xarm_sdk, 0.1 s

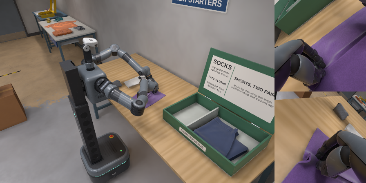R 405 -160 19, 0 0 -100, -23 97 0, 1, tips 15 42 121, 25 60 125, 6 59 125, -13 55 121. L 570 -111 20, 1 0 -100, -24 97 0, 0, tips 17 -43 121, 25 -59 125, 6 -58 124, -13 -54 121. Base. Camera -310 -1376 1076, 40 72 -56, 85 -52 -6
right.set_servo_cartesian([404.7, -159.9, 19.4, 179.8, -0.1, -166.5])
right.set_gripper_position(10)
right.move_thumb(14.9, 42.1, 121.0)
right.move_index(24.7, 60.0, 124.5)
right.move_middle(5.6, 59.4, 124.6)
right.move_ring(-13.3, 55.2, 121.0)
left.set_servo_cartesian([570.3, -111.2, 20.0, -180.0, 0.4, -166.1])
left.set_gripper_position(0)
left.move_thumb(17.3, -42.9, 121.2)
left.move_index(24.6, -59.5, 124.7)
left.move_middle(5.6, -58.4, 124.1)
left.move_ring(-13.2, -53.7, 121.1)
base.move(0.0, 0.0, 0.0)

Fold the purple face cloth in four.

right.set_servo_cartesian([405.1, -160.7, 32.9, 179.9, -0.2, -166.5])
right.set_gripper_position(0)
right.move_thumb(22.0, 74.3, 102.7)
right.move_index(22.7, 36.0, 113.5)
right.move_middle(5.6, 47.4, 119.1)
right.move_ring(-13.3, 53.8, 120.8)
left.set_servo_cartesian([571.1, -109.6, 32.9, -180.2, 0.3, -166.1])
left.move_thumb(22.3, -75.4, 102.5)
left.move_index(22.7, -35.8, 114.3)
left.move_middle(5.6, -47.2, 118.5)
left.move_ring(-13.2, -52.7, 121.1)
